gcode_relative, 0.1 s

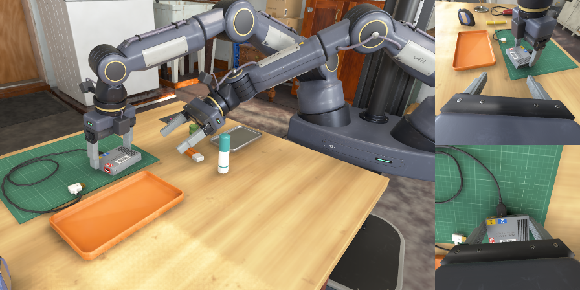R 612 -516 23, 0 -14 -99, -100 0 0, 90. L 516 -401 58, 77 -39 -50, -45 -89 0, 88. Camera 1027 20 395, -77 -44 -47, -52 85 4

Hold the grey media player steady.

T1 G91 G1 X0.0 Y0.0 Z0.0 A0.0 B0.0 C0.0 S79.7
